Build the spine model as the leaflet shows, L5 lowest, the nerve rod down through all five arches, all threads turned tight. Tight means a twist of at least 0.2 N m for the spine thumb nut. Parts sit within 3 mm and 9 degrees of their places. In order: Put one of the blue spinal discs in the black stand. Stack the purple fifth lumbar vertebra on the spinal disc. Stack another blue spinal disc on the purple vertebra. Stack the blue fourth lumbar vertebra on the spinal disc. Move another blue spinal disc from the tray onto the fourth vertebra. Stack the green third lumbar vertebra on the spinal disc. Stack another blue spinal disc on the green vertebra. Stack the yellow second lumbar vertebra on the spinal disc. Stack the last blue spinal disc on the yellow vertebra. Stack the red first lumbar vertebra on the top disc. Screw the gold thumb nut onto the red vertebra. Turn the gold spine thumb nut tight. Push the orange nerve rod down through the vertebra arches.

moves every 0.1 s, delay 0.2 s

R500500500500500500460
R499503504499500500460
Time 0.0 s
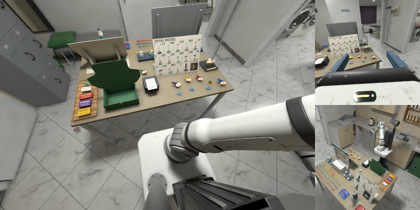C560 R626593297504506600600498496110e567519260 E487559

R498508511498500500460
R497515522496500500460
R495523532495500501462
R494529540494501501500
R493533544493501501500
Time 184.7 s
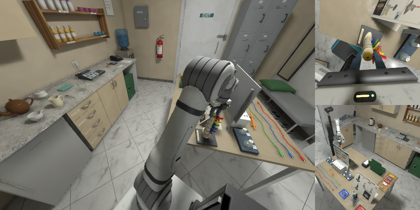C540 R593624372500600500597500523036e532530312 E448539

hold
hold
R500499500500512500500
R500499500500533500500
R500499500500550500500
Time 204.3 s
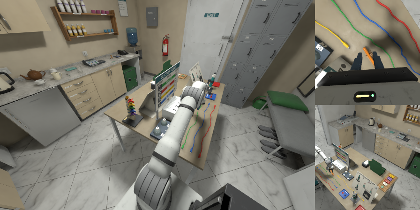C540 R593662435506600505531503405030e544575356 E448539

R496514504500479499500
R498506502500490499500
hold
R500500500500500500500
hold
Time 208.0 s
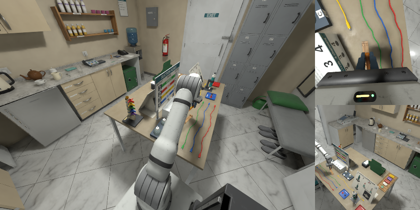C540 R581653426516599506568494427012e534558350 E448539

R465475464499500492500
R466471465499500492500
R465471467499499491500
R465474466499499490500
R464476466500499488500
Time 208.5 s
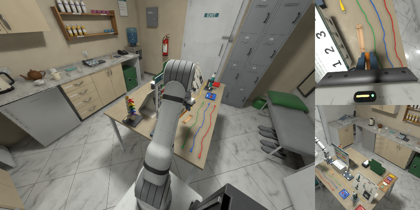C540 R563643408530595506566484427012e519538334 E448539

R463476467501499487500
R463473469503499484500
R464469473506499482500
R464465479510498479500
R462464485513497478500
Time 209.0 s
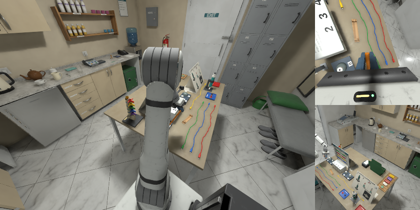C540 R545630391552585510562470428012e504525315 E448539

R459464492518496478500
R455466499521494479500
R452470504523491482500
R449475507524489485500
R446480510524487488500
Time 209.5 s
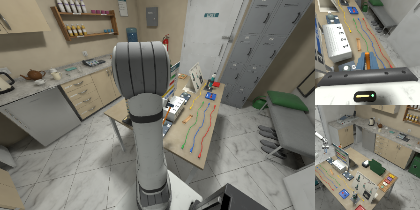C540 R524612386576554535557470423012e494520298 E448539

R444484511523486490500
R443490512522484492500
R442494512520483493500
R441500512518482494500
R441504512516481496500
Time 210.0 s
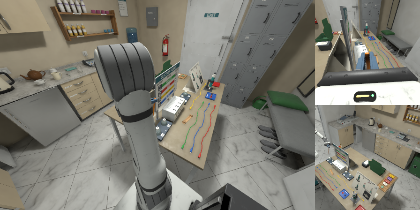C540 R496604391570518569571489431012e485521299 E448539

R442510512515481497500
R446514511513481498500
R457514508509485498500
R471511505505489499500
R486506502
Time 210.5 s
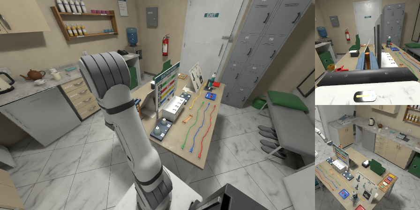C540 R469606396547495588588499453012e470527311 E448539

hold
R500500501500500500500
hold
hold
hold
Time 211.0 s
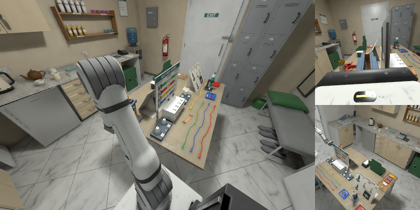C540 R461609397538491592592501462012e464530314 E448539

R499492502
R497482505
R494469509
R492460513
R490451516
R490447516
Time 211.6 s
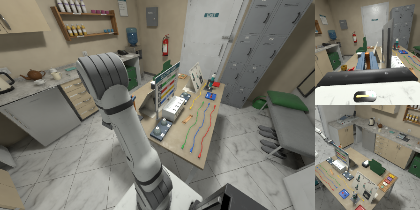C540 R460601400538491592592501461012e468528311 E448539

R489446516501499500500
R489447517
R489453518
R488461519
R487477521
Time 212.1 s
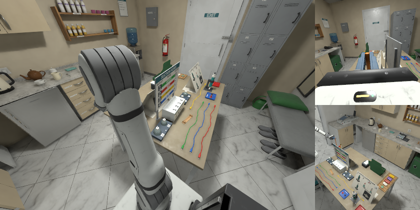C540 R455575408538490592592501462012e478522300 E448539

R485492523
R486506522
R488513518
R493515510
R497515503
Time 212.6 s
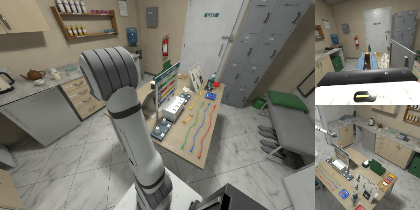C540 R449568418538490592592501462012e476523304 E448539

R500514500
R501514499
R501513500
R500513500
R500518500
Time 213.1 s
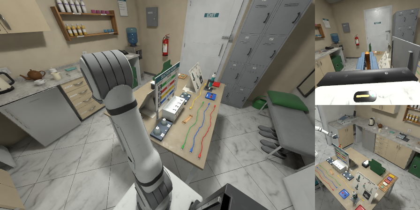C540 R447575421538490592592501462012e472526309 E448539

R500524500
R500529500
R500531500
R500532500
R500533500
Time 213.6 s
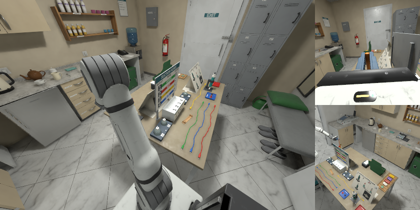C540 R447585421538490592592501462012e468529313 E448539

R500533499
R500533499
R500533500
R501532500
R501527500
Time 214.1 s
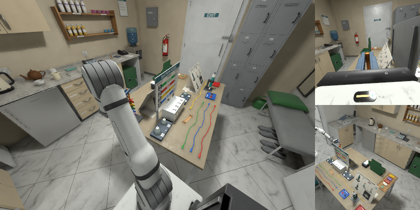C540 R447603420538490592593501462012e461535322 E448539

R500520500
R500511500
hold
hold
hold
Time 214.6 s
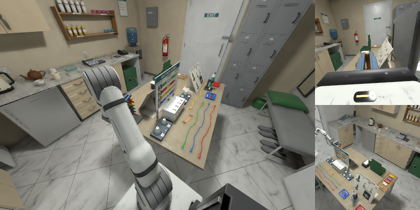C540 R447614421538490592593501462012e456541328 E448539

hold
R500503499
R500507499
R500509499
R500508500
hold
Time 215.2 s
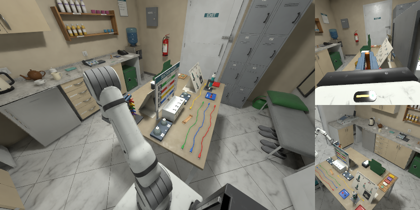C540 R447615420538490592593501462012e455542329 E448539

hold
R500501500
hold
hold
R500501500499500499514
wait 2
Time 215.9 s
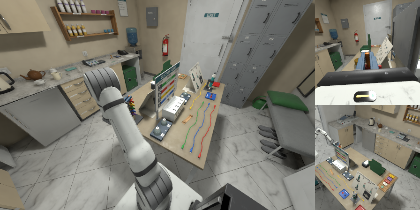C540 R447617420538490592593501462012e454543330 E448539

hold
R497501498
R495500492
R491498484
R488496476
